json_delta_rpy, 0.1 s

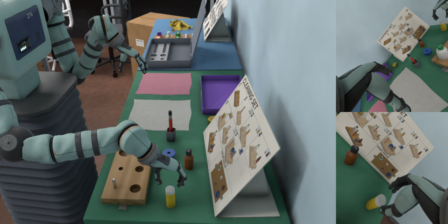R 583 -274 104, 0 0 -100, 100 8 0, 44, tips 13 11 104, 20 68 105, 5 67 106. L 373 157 255, 0 0 -100, -100 0 0, 81, tips 13 10 103, 18 -89 104, 3 -90 105. Base. Camera 706 -900 763, -15 83 -54, 99 16 -4

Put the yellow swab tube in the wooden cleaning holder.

{"right": {"position": {"x": 0.3, "y": -0.3, "z": -4.5}}}
